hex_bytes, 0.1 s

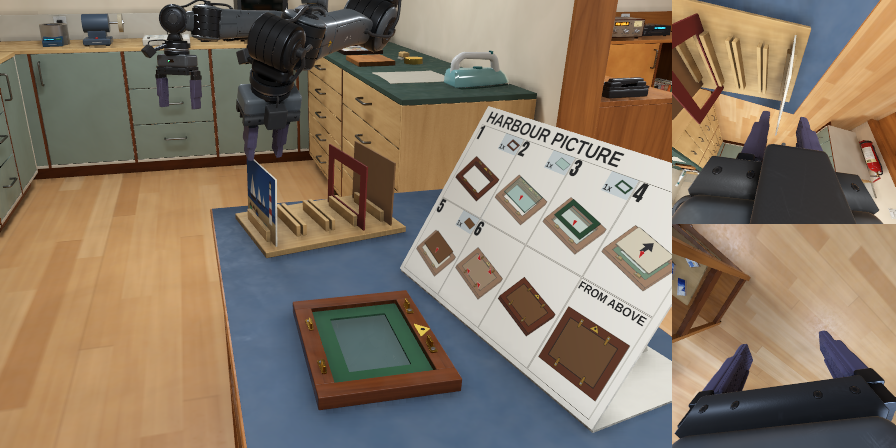R -408 327 1572, -1 99 -11, -90 3 43, 94. L -126 290 1014, -18 90 39, -91 0 -41, 40. Base. Camera 1319, 0 39 92, 100 0 0

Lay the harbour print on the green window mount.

8008008008008008000008008057FF8067F87FA93E800800800
